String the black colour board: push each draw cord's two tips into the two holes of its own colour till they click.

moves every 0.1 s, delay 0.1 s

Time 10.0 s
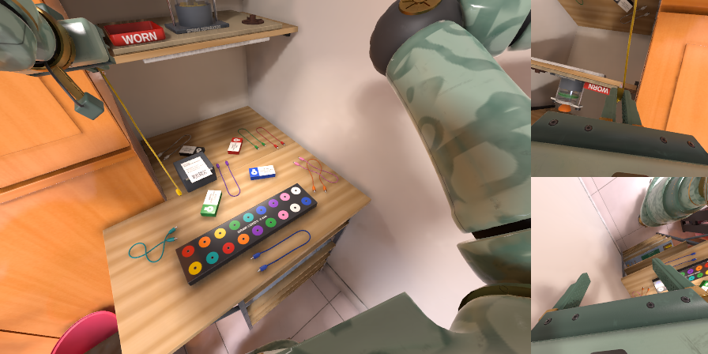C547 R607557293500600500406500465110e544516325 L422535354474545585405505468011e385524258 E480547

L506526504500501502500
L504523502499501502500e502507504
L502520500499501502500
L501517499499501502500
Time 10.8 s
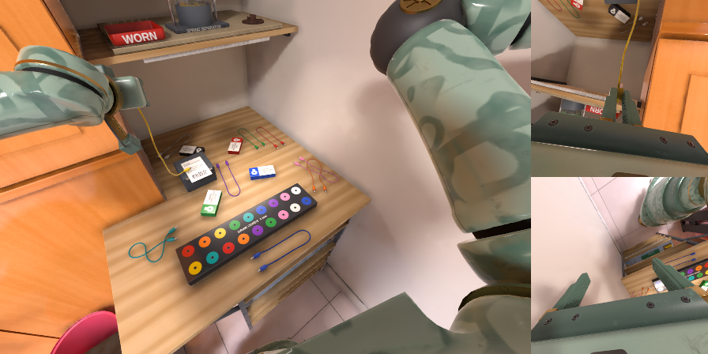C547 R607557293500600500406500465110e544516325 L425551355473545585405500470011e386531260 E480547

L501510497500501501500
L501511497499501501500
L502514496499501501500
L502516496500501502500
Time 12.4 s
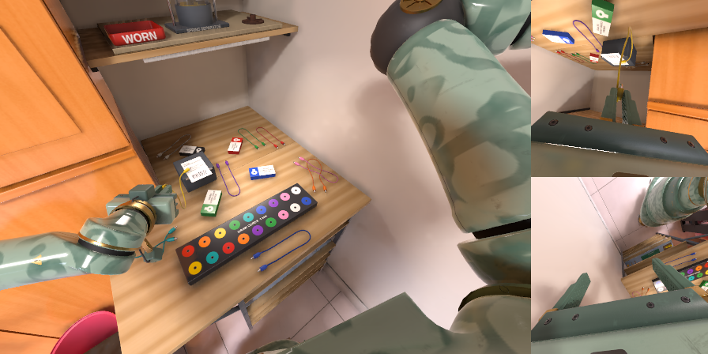C547 R607557293500600500406500465110e544516325 L439599325492548587400494494011e379557248 E480547

L519541458495507497500e499524486
L518541461494506497500e501523488
L516538466493504497500e503520492
L514535470493503498500e504517495
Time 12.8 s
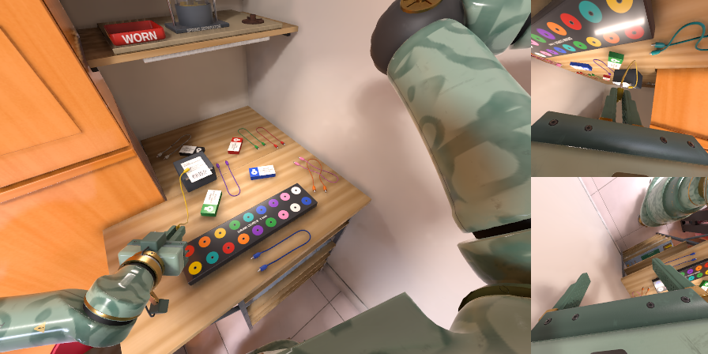C547 R607557293500600500406500465110e544516325 L447617308502555584400498504011e379567243 E480547

L510530477493503500500
L507525483494502500500
L506521488495502500500
L504515492497501500500
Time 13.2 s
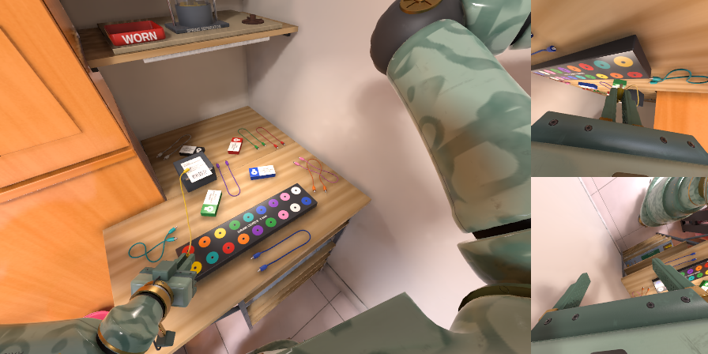C547 R607557293500600500406500465110e544516325 L451629299506562578400500507011e381573242 E480547

L502508496
L500503498499500500500
L500500500
hold
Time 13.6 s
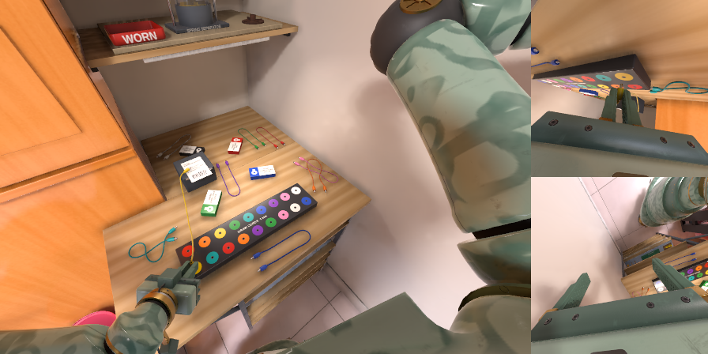C547 R607557293500600500406500465110e544516325 L452633298506564577400500508011e382574242 E480547

hold
hold
hold
hold
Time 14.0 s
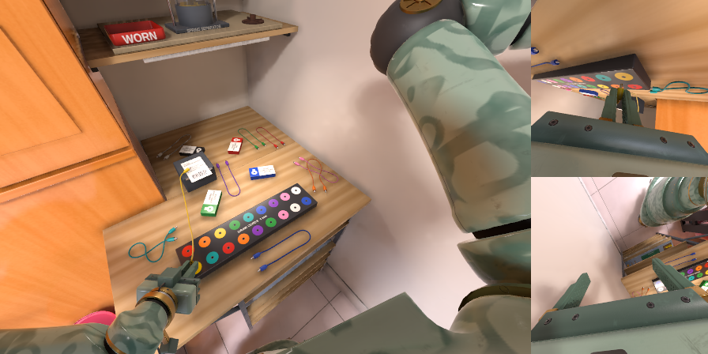C547 R607557293500600500406500465110e544516325 L452632298506564577400500508011e382574242 E480547

hold
hold
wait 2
L499505500500500499500
L498509501501500498500
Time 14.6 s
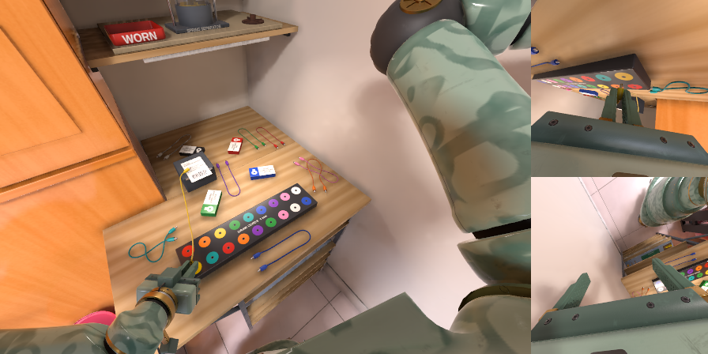C547 R607557293500600500406500465110e544516325 L452633298506564577400500508011e382574242 E480547

L498508501e500500500
L499505500
L500503500
L500504499
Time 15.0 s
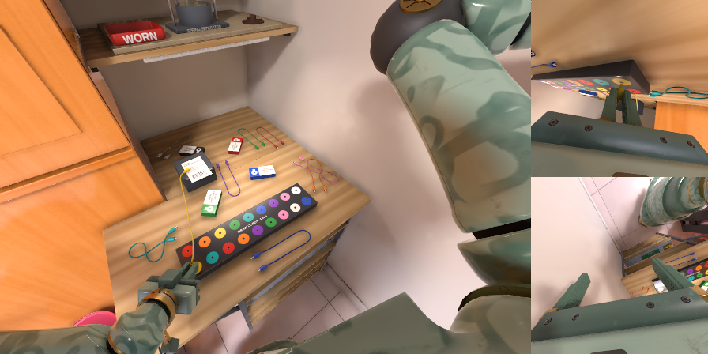C547 R607557293500600500406500465110e544516325 L451636298507563577400502508011e382574242 E480547

L500505499499500500500
L499507499498500500500
L499508499
L499509499497500501500
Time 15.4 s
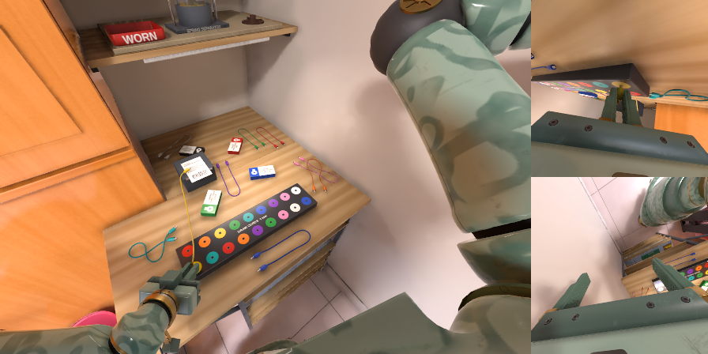C547 R607557293500600500406500465110e544516325 L451637299507563577400502508011e382575242 E480547

L499511499
L499512499
L499511499
hold
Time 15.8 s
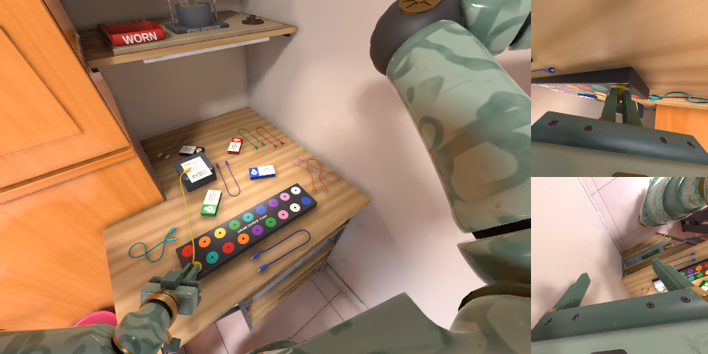C547 R607557293500600500406500465110e544516325 L451639299507563577400501508011e382575242 E480547

L499505499498500500500
L500502499499500500500
L500500499500500500500
L500498499
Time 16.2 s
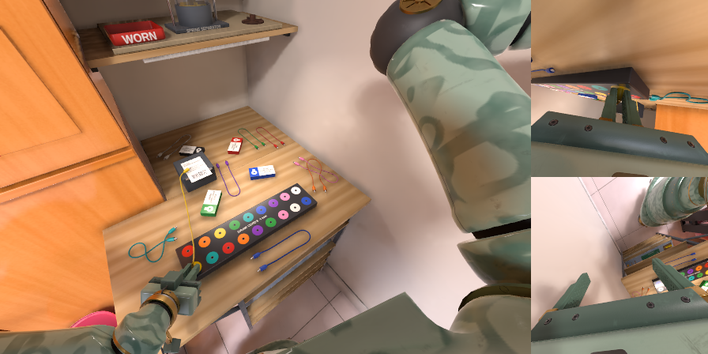C547 R607557293500600500406500465110e544516325 L451638298507563577400501508011e382576241 E480547

hold
hold
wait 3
L500498499501500500511
hold
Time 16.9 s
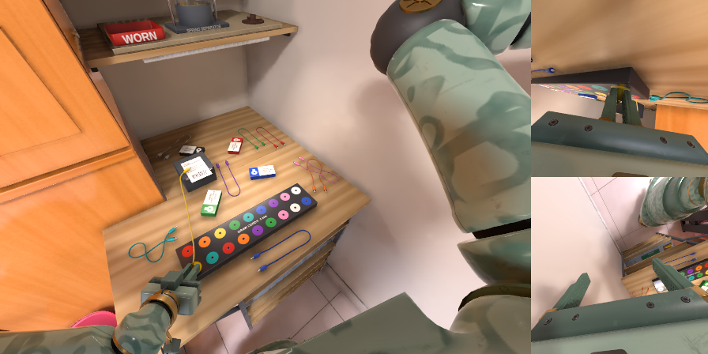C547 R607557293500600500406500465110e544516325 L451638299507563577400501508022e382575241 E480547

L500499499
hold
L499494495500499500494e498497500
L498484487499499500500e494494495
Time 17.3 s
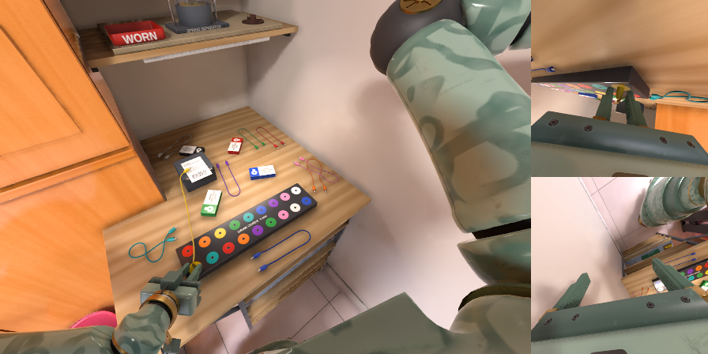C547 R607557293500600500406500465110e544516325 L451637298507563578400501508017e382575241 E480547

L494474492498497500500e492490496
L490468511496493500500e495484506
L486472533495490501500e500479519
L483482549494490501500e505478526
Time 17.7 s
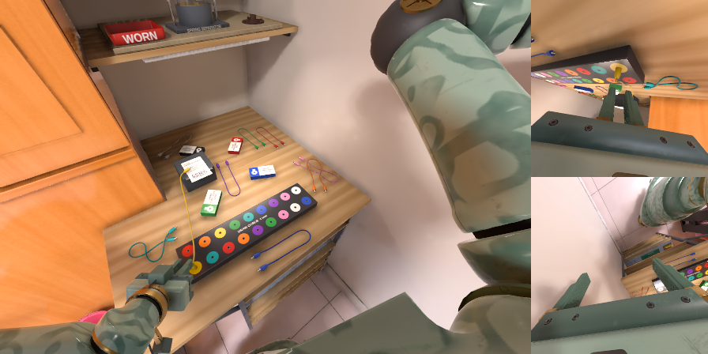C547 R607557293500600500406500465110e544516325 L447626301500567575400501499016e380569243 E480547

L481491557493489500500e509480528
L480495559493488500500e513482529
L480497559493488500500e516484528
L480499557493489499500e518487527
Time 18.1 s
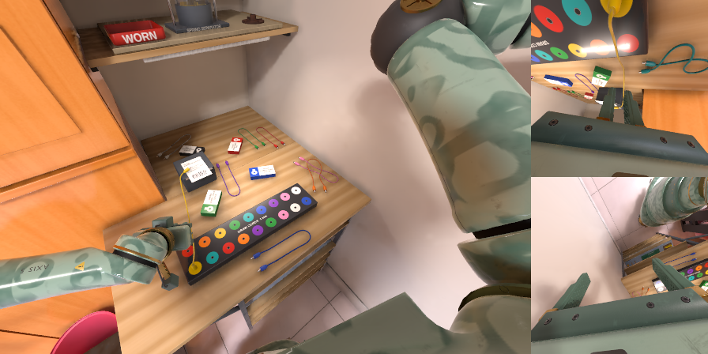C547 R607557293500600500406500465110e544516325 L439623326489574566402501482016e385561255 E480547

L480501556494489499500e521490527
L481502555494490499500
L483505550495491499500
L485508544496492499500
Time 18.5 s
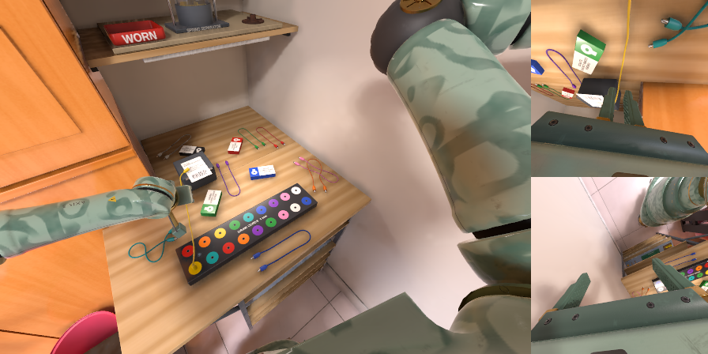C547 R607557293500600500406500465110e544516324 L431624349481580557405501468016e395558266 E480547

L488513533497494500500
L491517523498497500500
L494520513
L498518504
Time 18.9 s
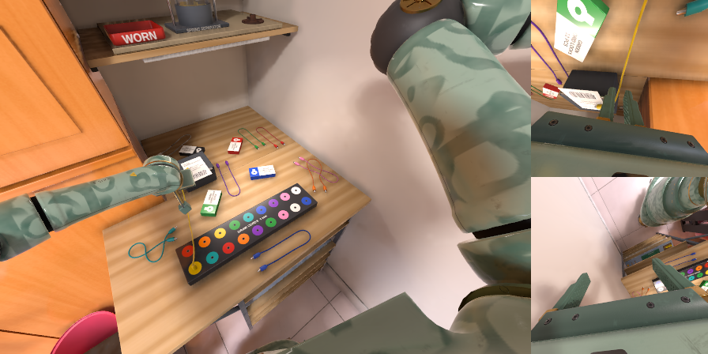C547 R607557293500600500406500465110e544516324 L427630360479582553407500462016e404562272 E480547

L500513499
hold
hold
L500500500500499500500
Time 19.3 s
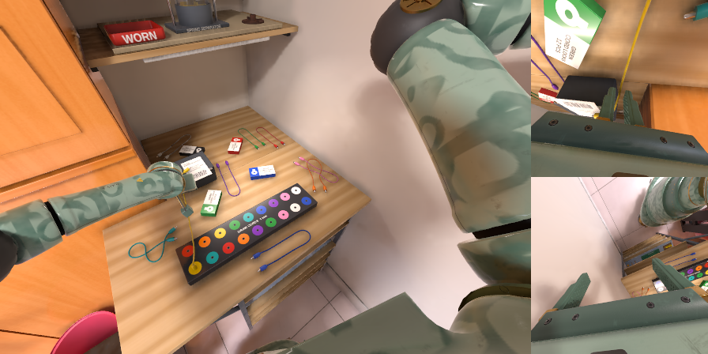C547 R607557293500600500406500465110e544516325 L427633360479582553407500462016e405564272 E480547

hold
hold
hold
L499505499
L500510499e503502501
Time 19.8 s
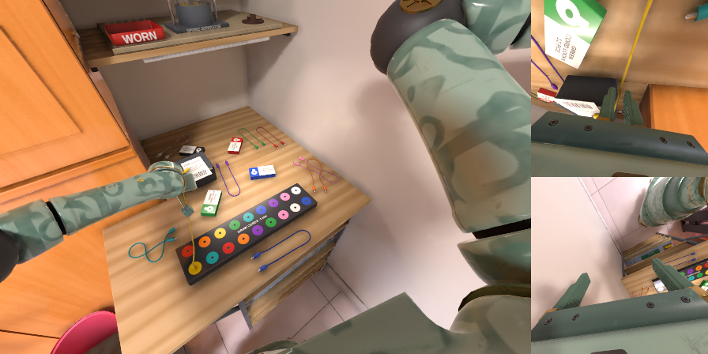C547 R607557293500600500406500465110e544516325 L427634360478582553408500462016e405564272 E480547

L500512499
L500509500
L500508500
L500506499
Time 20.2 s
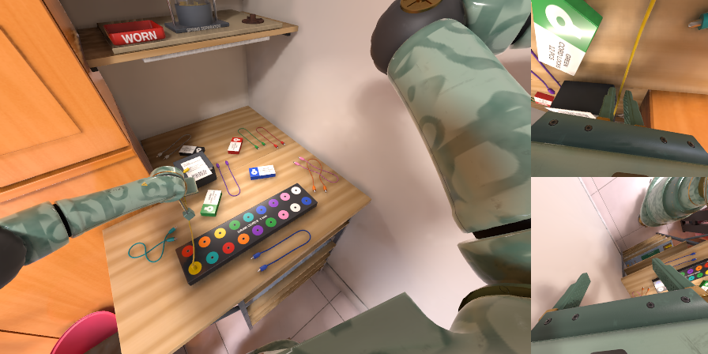C547 R607556293500600500406500465110e544516324 L426638360478582553408500462016e407566272 E480547

hold
L500501500
L500500500500500500484
hold
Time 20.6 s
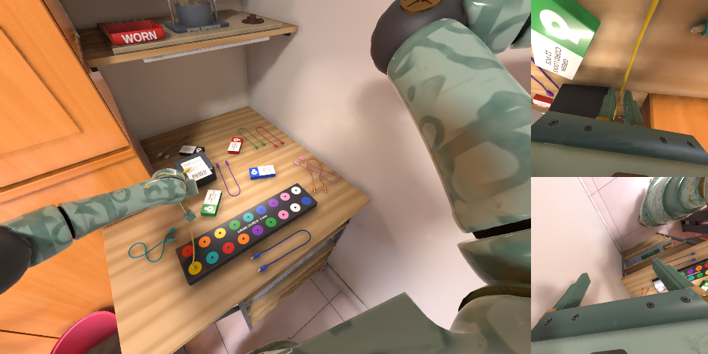C547 R607556293500600500406500465110e544516325 L427640360478582553408500462015e407566272 E480547

hold
hold
hold
hold
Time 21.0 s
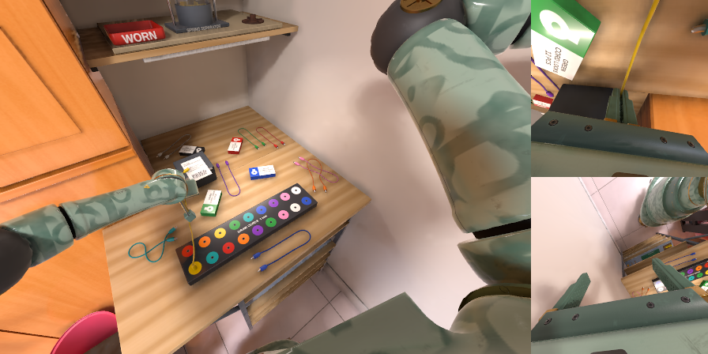C547 R607556293500600500406500465110e544516325 L427640360478582553408500462002e407566272 E480547

L500490498
L501480495
L501471492
L501465490
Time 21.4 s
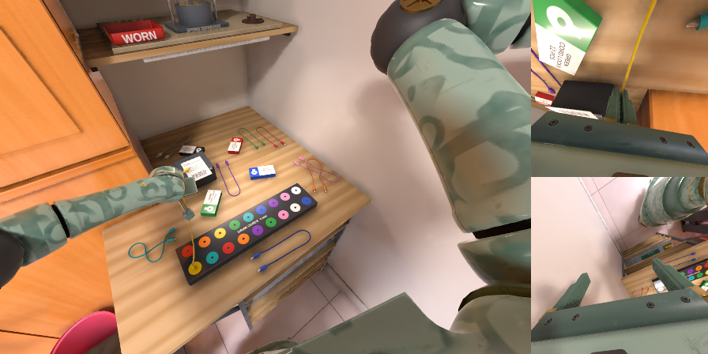C547 R607556293500600500406500465110e544516324 L427635359478582553408500462002e403563271 E480547

L502461487e482476495
L503464483
L506480475
L508499469
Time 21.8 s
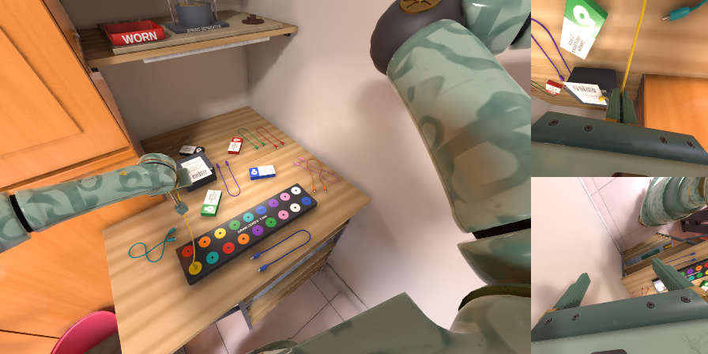C547 R607557293500600500406500465110e544516325 L428620353478582553408500462002e396555268 E480547

L510519470
L510531476
L511535481e504519497
L513535482e506519498
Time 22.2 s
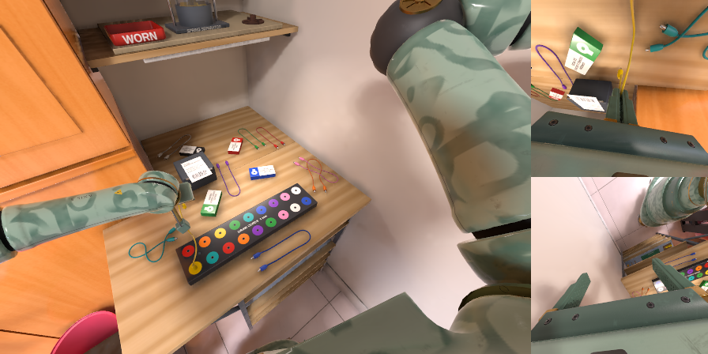C547 R607557293500600500406500465110e544516325 L432629342478582553408500461002e395561265 E480547

L513531482e506518498
L513527483
L511520487
L508515489500500500514
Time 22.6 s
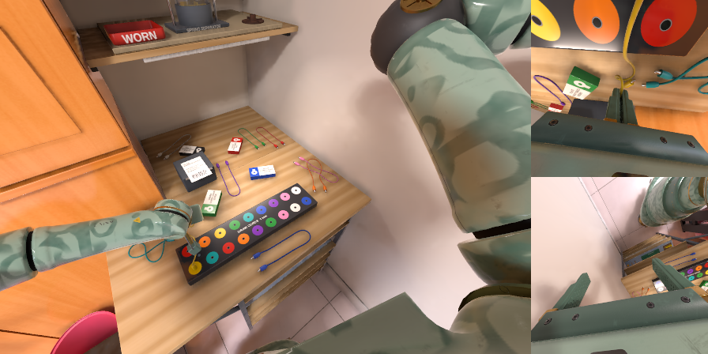C547 R607556293500600500406500465110e544516325 L437641335478582553408500462002e397568264 E480547

L504508493
hold
hold
L500498500
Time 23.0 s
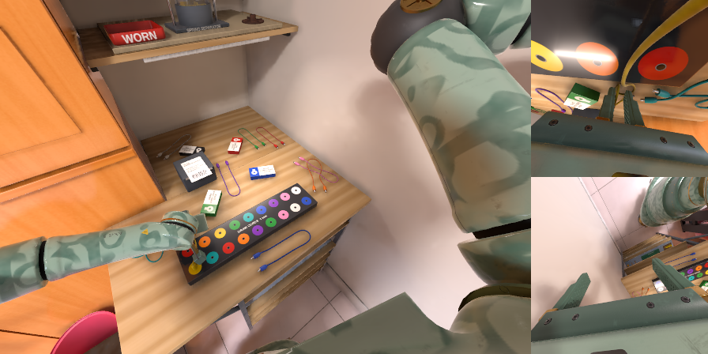C547 R607556293500600500406500465110e544516325 L439644332478582553408500461016e398570264 E480547

L500492500
L500485500
L500475500
L500470500e493482502
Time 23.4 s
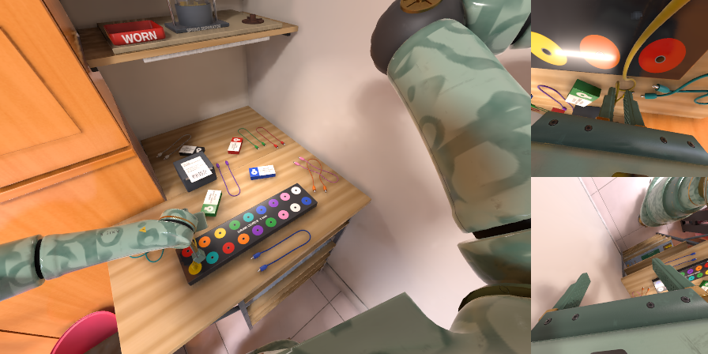C547 R607556293500600500406500465110e544516325 L439640332478582553408500462016e396567264 E480547

L500479500
L500492500
hold
hold
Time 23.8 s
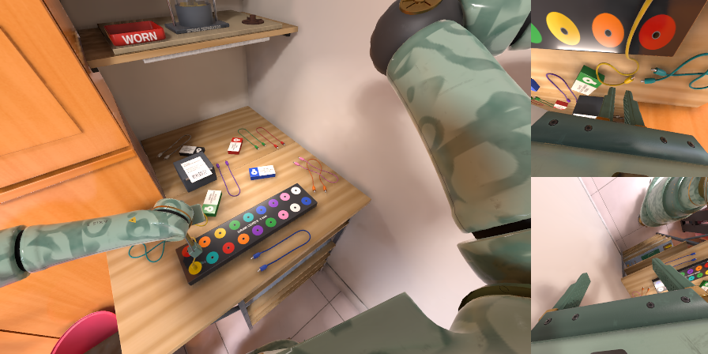C547 R607557293500600500406500465110e544516325 L439633333478582553408500462016e395564265 E480547

hold
hold
hold
hold
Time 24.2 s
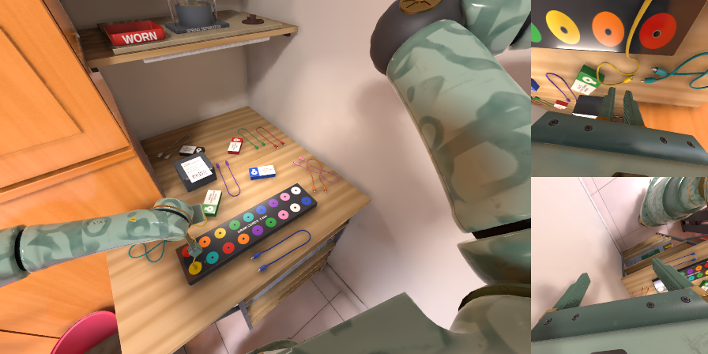C547 R607557293500600500406500465110e544516325 L439633333478582553408500462016e395564265 E480547

hold
hold
L494502501498502499510
L489504503495504498500
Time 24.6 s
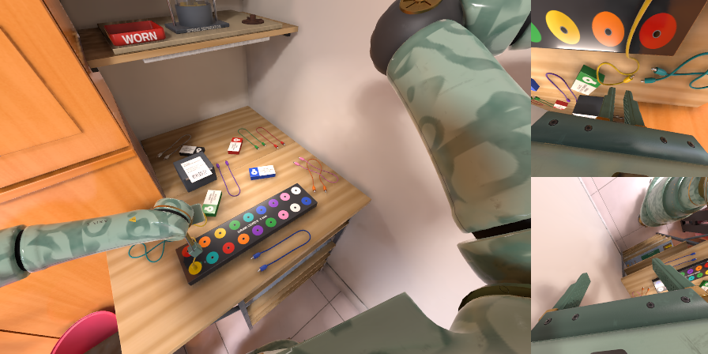C547 R607557293500600500406500465110e544516325 L439633333478582553408500462017e394564264 E480547

L489504503490508497500
L494503502485511496500
L495503501481515495500
L495504501478517495500
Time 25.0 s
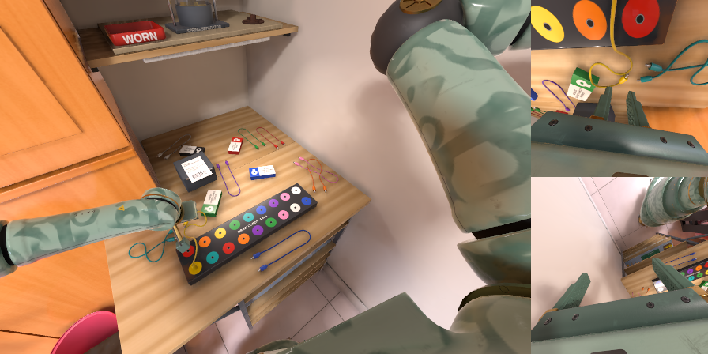C547 R607557293500600500406500465110e544516325 L435635334488591540403499474026e393560264 E480547

L495505502477517497500
L497504502478516498500
L499503501481514499500
L500504499485511500500
